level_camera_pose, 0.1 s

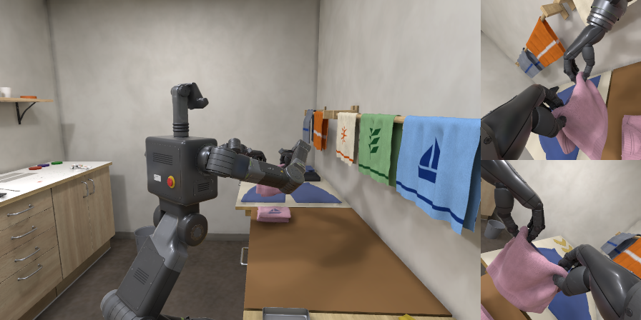R 246 332 1612, -12 91 41, -26 -42 87, 6, tips 20 41 122, 21 62 126, 5 62 124, -13 58 122, -27 60 109. L 117 331 1620, 34 91 25, -73 42 -54, 8, tips 13 -41 122, 21 -64 125, 4 -64 125, -13 -60 122, -28 -61 109. Base. Camera 1390, 0 18 98, 100 1 0
R561583653488591541474458587006t500500500i500500500m500500500r500500500l500500500 L529583655534591525427542446008t500500500i500500500m500500500r500500500l500500500 B500500500

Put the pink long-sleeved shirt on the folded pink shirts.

R561584653488591541474458587000t498516493i499487496m500497499r500501500 L529584655534591525427542446000t505487495i499512496m500504498r500500499
